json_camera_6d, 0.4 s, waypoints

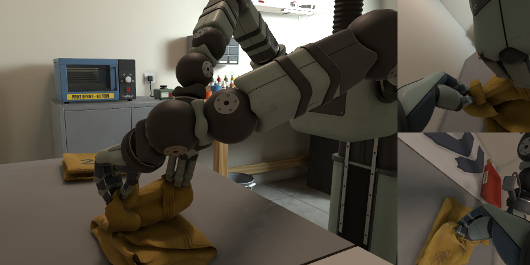R -28 86 615, -17 88 43, -3 44 -90, 0, tips 13 37 104, 17 48 105, 4 45 106, -10 41 102. L -134 98 559, -20 86 48, 77 44 -46, 1, tips 13 -31 105, 18 -43 105, 7 -45 106, -11 -38 102. Base. Camera 310, 1 -98 -19
{"right": {"position": [-0.028, 0.086, 0.615], "rotation": [0.985, 0.164, 0.050, -0.027, 0.437, -0.899], "gripper": 0.000, "thumb": [0.013, 0.037, 0.104], "index": [0.017, 0.048, 0.105], "middle": [0.004, 0.045, 0.106], "ring": [-0.010, 0.041, 0.102]}, "left": {"position": [-0.134, 0.098, 0.559], "rotation": [0.606, -0.278, 0.745, 0.771, 0.438, -0.464], "gripper": 0.001, "thumb": [0.013, -0.031, 0.105], "index": [0.018, -0.043, 0.105], "middle": [0.007, -0.045, 0.106], "ring": [-0.011, -0.038, 0.102]}, "base": [0.000, 0.000, 0.000]}

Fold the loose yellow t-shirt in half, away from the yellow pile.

{"right": {"position": [-0.018, 0.119, 0.600], "rotation": [0.982, 0.178, 0.058, -0.031, 0.462, -0.886], "gripper": 0.000, "thumb": [0.016, 0.065, 0.087], "index": [0.017, 0.032, 0.097], "middle": [0.004, 0.033, 0.100], "ring": [-0.010, 0.041, 0.102]}, "left": {"position": [-0.123, 0.131, 0.544], "rotation": [0.609, -0.298, 0.736, 0.765, 0.467, -0.444], "gripper": 0.000, "thumb": [0.017, -0.062, 0.088], "index": [0.016, -0.026, 0.096], "middle": [0.004, -0.034, 0.100], "ring": [-0.011, -0.038, 0.102]}, "base": [0.000, 0.000, 0.000]}
